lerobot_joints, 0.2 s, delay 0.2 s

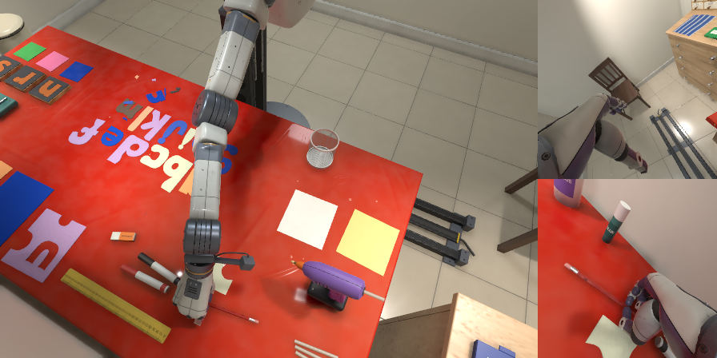R joints 6 57 41 42 20 -56 23, 291 -897 -4, 0 0 -100, 20 -98 0, 0, tips 18 36 106, 19 53 108, 7 44 67, -10 40 59, -21 41 54. L joints 112 2 -72 60 69 -98 55, 623 -49 464, 0 0 -100, -100 0 0, 96, tips 15 12 123, 21 -106 124, 4 -106 125, -13 -107 122, -28 -104 102. Torso joints 626. Base. Camera 463 -912 767, -23 45 -87, 89 47 1
{"right_j1.pos": 6.3, "right_j2.pos": 56.5, "right_j3.pos": 41.5, "right_j4.pos": 41.9, "right_j5.pos": 19.8, "right_j6.pos": -56.1, "right_j7.pos": 22.8, "right_grip.pos": 0, "right_thumb_x.pos": 17.6, "right_thumb_y.pos": 36.2, "right_thumb_z.pos": 105.6, "right_index_x.pos": 19.0, "right_index_y.pos": 53.1, "right_index_z.pos": 107.6, "right_middle_x.pos": 6.7, "right_middle_y.pos": 43.5, "right_middle_z.pos": 66.9, "right_ring_x.pos": -9.5, "right_ring_y.pos": 40.1, "right_ring_z.pos": 58.8, "right_little_x.pos": -21.4, "right_little_y.pos": 40.6, "right_little_z.pos": 53.8, "left_j1.pos": 112.5, "left_j2.pos": 1.6, "left_j3.pos": -72.0, "left_j4.pos": 60.5, "left_j5.pos": 68.6, "left_j6.pos": -97.6, "left_j7.pos": 55.2, "left_grip.pos": 100, "left_thumb_x.pos": 15.1, "left_thumb_y.pos": 12.0, "left_thumb_z.pos": 123.1, "left_index_x.pos": 21.1, "left_index_y.pos": -105.7, "left_index_z.pos": 124.2, "left_middle_x.pos": 4.0, "left_middle_y.pos": -106.2, "left_middle_z.pos": 125.3, "left_ring_x.pos": -12.5, "left_ring_y.pos": -106.9, "left_ring_z.pos": 121.5, "left_little_x.pos": -28.1, "left_little_y.pos": -104.4, "left_little_z.pos": 102.2, "t1.pos": 626.0, "forward.pos": 0.0, "left.pos": 0.0, "turn_left.pos": 0.0}

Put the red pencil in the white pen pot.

{"right_j1.pos": 5.7, "right_j2.pos": 56.7, "right_j3.pos": 42.0, "right_j4.pos": 43.2, "right_j5.pos": 19.9, "right_j6.pos": -57.3, "right_j7.pos": 22.9, "right_grip.pos": 0, "right_thumb_x.pos": 18.3, "right_thumb_y.pos": 39.3, "right_thumb_z.pos": 104.2, "right_index_x.pos": 20.0, "right_index_y.pos": 49.4, "right_index_z.pos": 105.5, "right_middle_x.pos": 6.7, "right_middle_y.pos": 44.6, "right_middle_z.pos": 64.4, "right_ring_x.pos": -10.5, "right_ring_y.pos": 42.8, "right_ring_z.pos": 57.0, "right_little_x.pos": -20.9, "right_little_y.pos": 41.3, "right_little_z.pos": 52.3, "left_j1.pos": 112.5, "left_j2.pos": 1.6, "left_j3.pos": -71.9, "left_j4.pos": 60.5, "left_j5.pos": 68.6, "left_j6.pos": -97.6, "left_j7.pos": 55.2, "left_grip.pos": 100, "left_thumb_x.pos": 15.1, "left_thumb_y.pos": 12.0, "left_thumb_z.pos": 123.1, "left_index_x.pos": 21.1, "left_index_y.pos": -105.7, "left_index_z.pos": 124.2, "left_middle_x.pos": 4.0, "left_middle_y.pos": -106.2, "left_middle_z.pos": 125.3, "left_ring_x.pos": -12.5, "left_ring_y.pos": -106.9, "left_ring_z.pos": 121.5, "left_little_x.pos": -28.1, "left_little_y.pos": -104.4, "left_little_z.pos": 102.2, "t1.pos": 625.9, "forward.pos": 0.0, "left.pos": 0.0, "turn_left.pos": 0.0}
